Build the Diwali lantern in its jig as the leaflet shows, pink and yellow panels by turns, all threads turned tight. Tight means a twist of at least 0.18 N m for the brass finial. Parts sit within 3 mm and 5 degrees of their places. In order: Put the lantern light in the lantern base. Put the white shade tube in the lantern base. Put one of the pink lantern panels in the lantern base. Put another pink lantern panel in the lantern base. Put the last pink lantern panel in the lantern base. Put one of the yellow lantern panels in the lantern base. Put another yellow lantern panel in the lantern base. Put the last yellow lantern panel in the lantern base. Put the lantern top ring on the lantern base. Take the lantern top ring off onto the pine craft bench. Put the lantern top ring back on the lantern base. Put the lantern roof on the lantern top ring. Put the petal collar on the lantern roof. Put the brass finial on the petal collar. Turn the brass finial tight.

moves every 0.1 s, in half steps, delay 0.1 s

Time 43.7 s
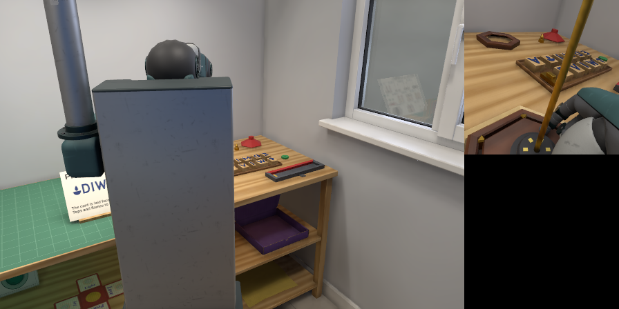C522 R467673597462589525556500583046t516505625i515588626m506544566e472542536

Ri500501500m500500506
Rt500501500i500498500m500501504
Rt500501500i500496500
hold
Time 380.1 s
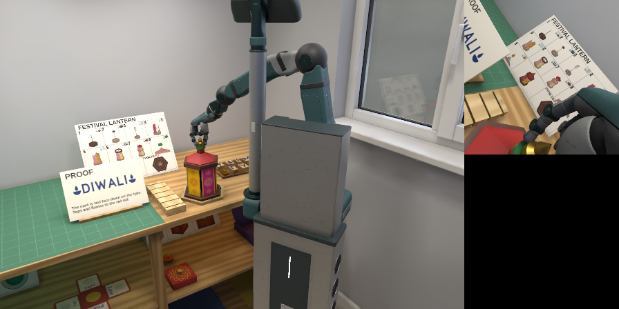C522 R466624597497600502417496556001t501536624i529558625m507545569e561536538

Rt510507499
Rt511507499i495493497
Rt511507498i494493497
Rt512508497i494493496
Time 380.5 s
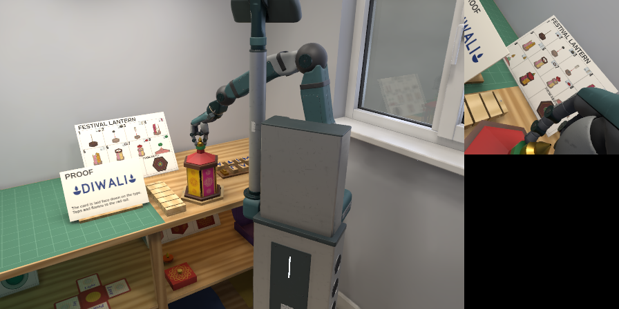C522 R466624597497600502417496556003t503534624i526560625m507545569e561536538

Rt512509497i494492496
Rt512510497i494491497
Rt511511497
Ri497490497
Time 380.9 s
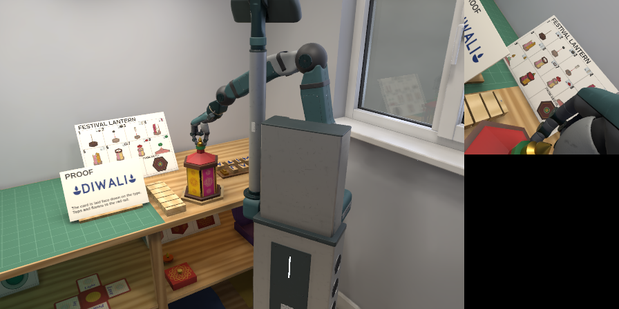C522 R466624597497600502417496556009t511530624i518564625m507545569e561536538

Rt504499500i497502500
Rt502496500i498505500
Ri500505500
Rt496497499i504503499
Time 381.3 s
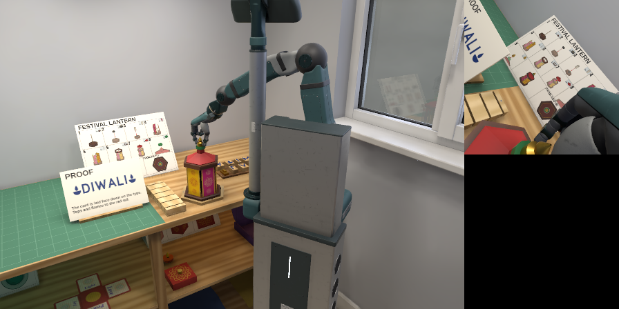C522 R466624597497600502417496556014t514527625i515567625m507545569e561536538

Rt490501500i510499500
Rt486505500i514495500
Rt487507500i512493500
Rt494509499i505492499
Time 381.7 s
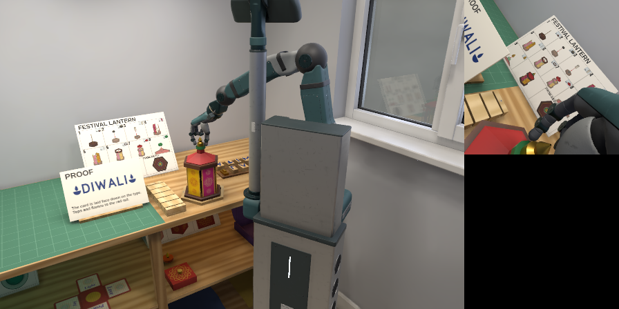C522 R466624597497600502417496556012t503528625i527566625m507545569e561536538

Rt503511499i498490498
Rt509512498i494488497
Rt511508500
R500500500i495493498
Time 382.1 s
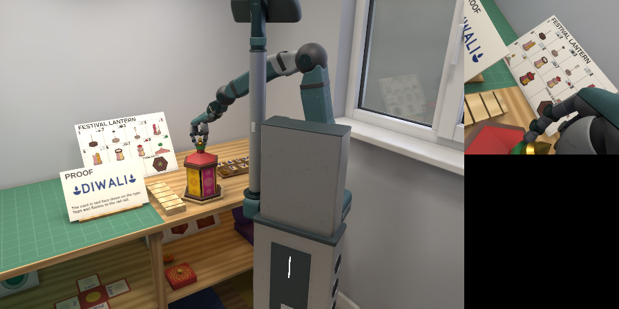C522 R466624597497600502417496556001t502536624i528558625m507545569e561536538

Rt510506499i495493497
Rt511507498i494493497
Rt512507498i494493497
Rt512508497i494492497
